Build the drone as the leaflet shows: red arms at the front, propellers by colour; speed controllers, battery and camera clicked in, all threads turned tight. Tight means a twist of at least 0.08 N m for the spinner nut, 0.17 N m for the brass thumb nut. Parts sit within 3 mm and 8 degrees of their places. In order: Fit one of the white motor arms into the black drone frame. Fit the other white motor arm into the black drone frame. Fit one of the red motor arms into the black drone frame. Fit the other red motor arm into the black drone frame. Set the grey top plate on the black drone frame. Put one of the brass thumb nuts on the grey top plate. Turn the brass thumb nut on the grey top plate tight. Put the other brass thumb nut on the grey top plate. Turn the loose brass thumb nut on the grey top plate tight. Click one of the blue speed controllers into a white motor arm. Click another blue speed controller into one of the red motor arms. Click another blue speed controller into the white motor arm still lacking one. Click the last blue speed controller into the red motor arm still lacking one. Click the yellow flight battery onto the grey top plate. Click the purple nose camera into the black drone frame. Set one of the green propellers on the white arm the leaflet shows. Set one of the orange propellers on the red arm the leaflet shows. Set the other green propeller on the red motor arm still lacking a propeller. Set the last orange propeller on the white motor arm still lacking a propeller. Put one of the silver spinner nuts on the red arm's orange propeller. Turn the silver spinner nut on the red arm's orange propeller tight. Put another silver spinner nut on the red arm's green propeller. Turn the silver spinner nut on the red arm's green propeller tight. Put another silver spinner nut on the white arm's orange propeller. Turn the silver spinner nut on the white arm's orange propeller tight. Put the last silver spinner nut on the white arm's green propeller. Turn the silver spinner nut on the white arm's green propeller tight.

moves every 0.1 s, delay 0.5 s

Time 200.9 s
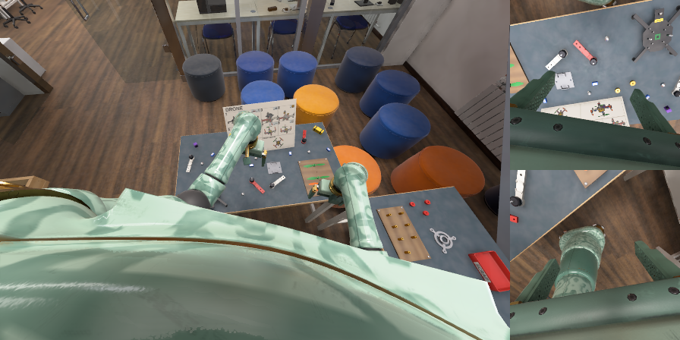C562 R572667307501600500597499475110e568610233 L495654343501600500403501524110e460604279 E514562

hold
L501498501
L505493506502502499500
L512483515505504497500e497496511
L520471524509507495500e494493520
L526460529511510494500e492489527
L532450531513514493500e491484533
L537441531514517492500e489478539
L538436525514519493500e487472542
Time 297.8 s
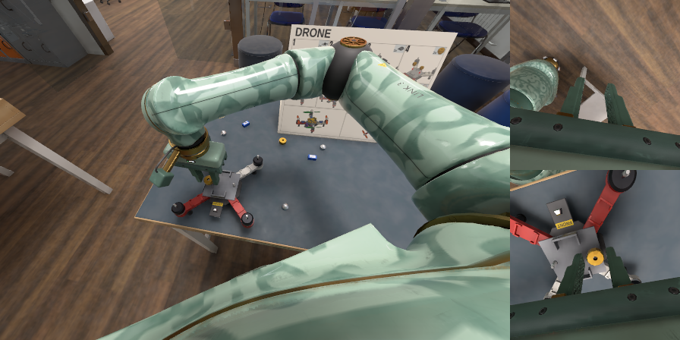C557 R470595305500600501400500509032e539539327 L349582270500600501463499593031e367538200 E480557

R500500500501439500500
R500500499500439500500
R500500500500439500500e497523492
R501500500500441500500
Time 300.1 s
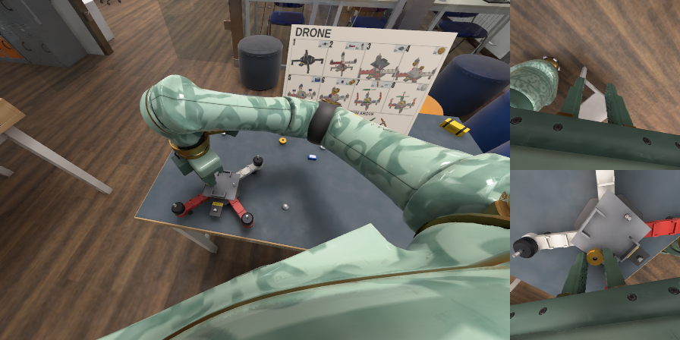C557 R470595305500600502566501425023e537563322 L349582270500600501463499593031e367538200 E480557

R500500500500561500500e501480506
R500499500500561500500
R500499499500561500500
R500500499500561499500
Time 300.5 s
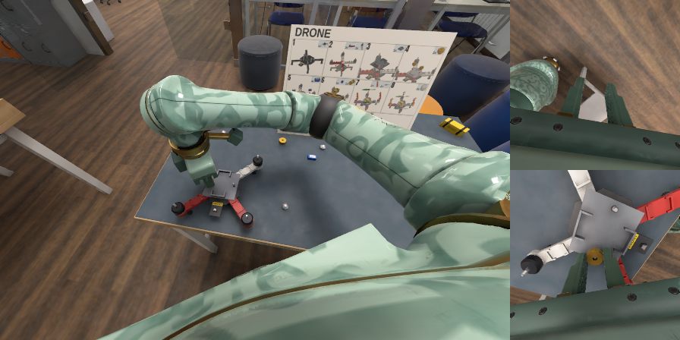C557 R470595306500600501532501405023e538559323 L349582270500600501463499593031e366538200 E480557

R500500499499561499500e500480503
R501500499499561500500
R501500499500561500500
R501500499500562499500
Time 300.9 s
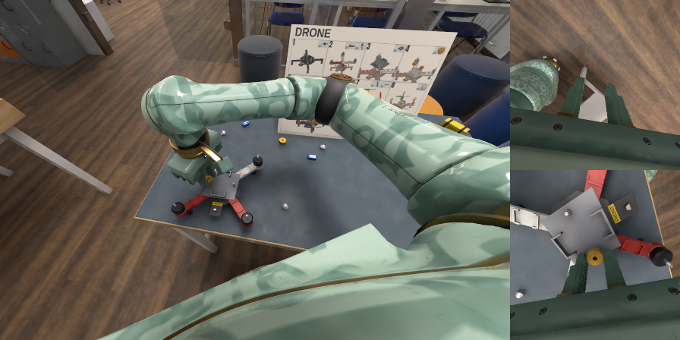C557 R470595305499600501447501415023e539551326 L349582270500600501463499593031e367538200 E480557

R500500499500553499500e498484500
R500500499499537500500
R501500499499524500500
R501500499500520500500
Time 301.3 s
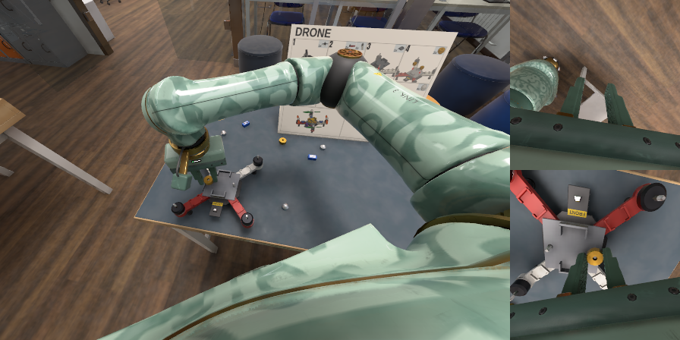C557 R470595305499600501401499489023e539542327 L349582270500600501463499593031e367538200 E480557

R501500499500520499500
R501500499500520499500
R501500499499529500500
R501500499499545500500
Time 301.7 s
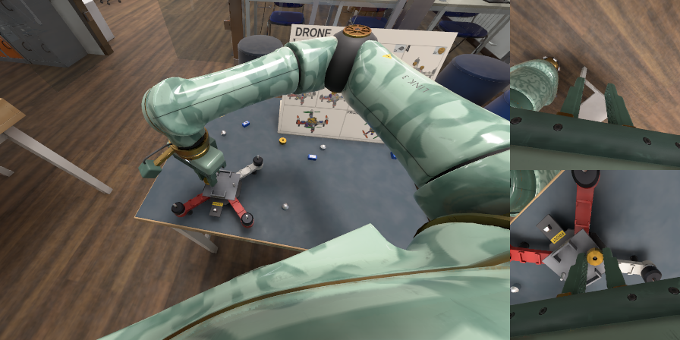C557 R470595306499600502419498559023e539535327 L349582270500600501463499593031e367538200 E480557

R501500499499556500500
R501500499500561499500
R501500498499561499500
R501500498499561499500
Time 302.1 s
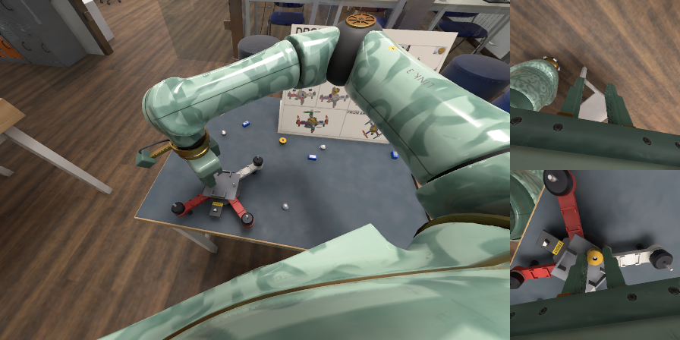C557 R470595306500600502440498580023e539531327 L349582270500600501463499593031e367538200 E480557

R501500498499561500500
R501500498500562500500
R501500498500553499500e495484494
R501500498499538499500
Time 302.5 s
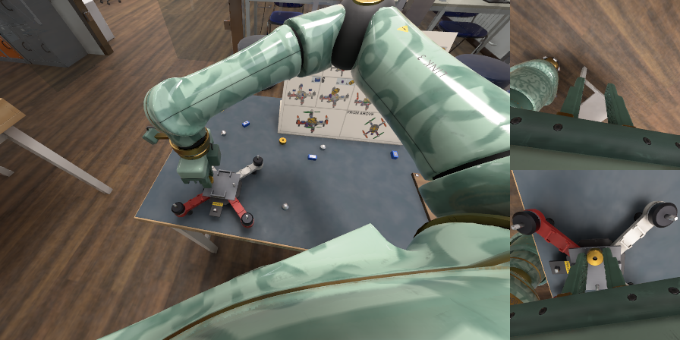C557 R470595306499600502511498599023e537523326 L349582270500600501463499593031e367538200 E480557

R501500498499516500510
R501500498500495500509
R500499499500474500500
R500499500500456500500
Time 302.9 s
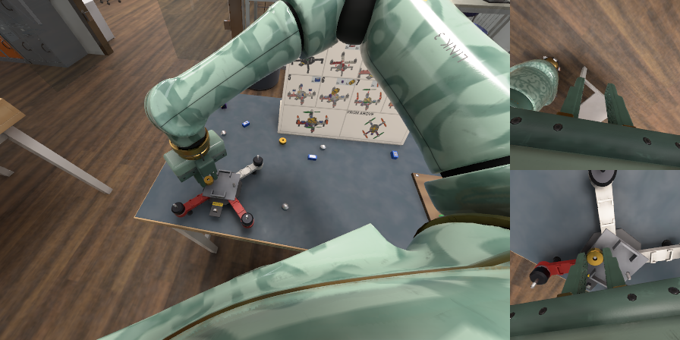C557 R470595306499600502585500553023e535513323 L349582270500600501463499593031e367538200 E480557

R500499501500444500500
R500499500500441500500
R500499500500441500500
R500499500501440501500
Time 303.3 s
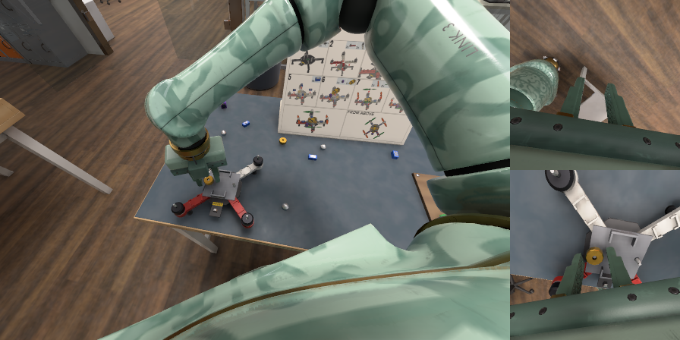C557 R470595305500600502596500527033e534511322 L349581270500600501463499593031e367538200 E480557

R501499500501440501500
R501500500500441500500
R500500499500440500500
R500500499501440500500
